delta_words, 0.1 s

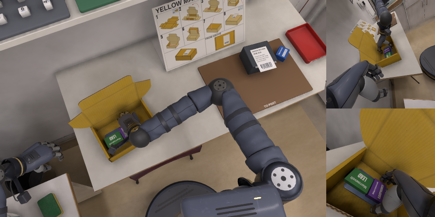R -145 1054 301, 0 100 0, -54 0 84, 77, tips 15 1 124, 21 93 126, 4 93 125, -13 93 122, -27 96 107. L -378 917 144, 1 100 0, -67 1 -74, 31, tips 15 -24 124, 21 -70 126, 4 -69 125, -13 -70 122, -28 -72 109. Base. Camera 1945, 0 94 35, 100 0 0

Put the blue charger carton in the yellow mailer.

R up 6 tipaway 0 open 1t500500500i500500500m500500500r500500500l500499501 L right 0 open 1t500500500i500500500r500500500l500500500 B500500500
